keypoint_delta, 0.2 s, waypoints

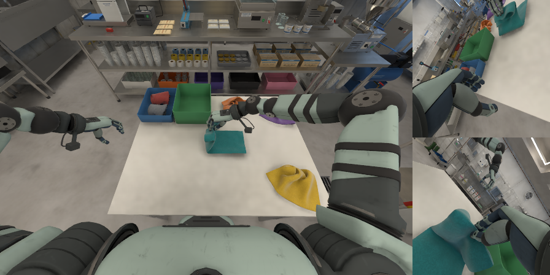R 26 493 380, -38 93 -1, -93 -38 0, 3, tips 14 29 105, 19 44 106, 6 44 107, -11 39 102. L -363 449 306, 0 100 0, -59 0 -81, 50, tips 13 -8 104, 18 -71 106, 4 -71 105, -10 -71 102. Base. Head 0 56. Camera 1411, 0 83 56, 100 0 0

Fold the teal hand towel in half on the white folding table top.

R520505499483494500492496500t502531485i497481491m498488493r500500500 L500500500503500504498500496t500500500i500500500m500500500r500500500
